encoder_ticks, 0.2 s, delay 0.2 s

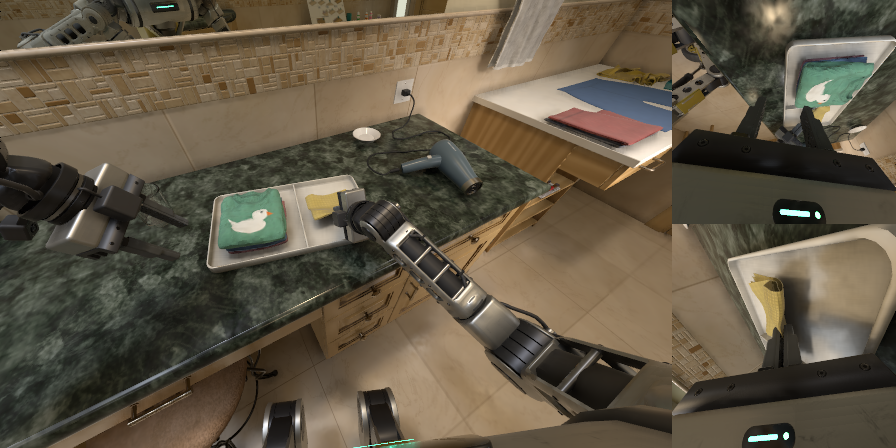R joints 22 16 -37 103 7 -59 -61, 543 -59 38, 76 27 -59, -58 -12 -80, 3. L joints 35 68 -25 126 -90 84 132, 382 231 167, 21 -41 -89, 97 -3 25, 49. Torso joints 346. Base. Head -6 48. Camera 119 -8 463, 67 -7 -74, -10 -99 0
2297,2233,1626,3218,2128,1371,1353,3,2441,2822,1768,3480,1019,2999,3547,49,346,0,0,2048,1980,2593

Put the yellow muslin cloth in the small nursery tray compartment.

2292,2236,1625,3220,2142,1354,1353,0,2441,2822,1768,3480,1019,2999,3547,49,346,0,0,2048,1980,2593
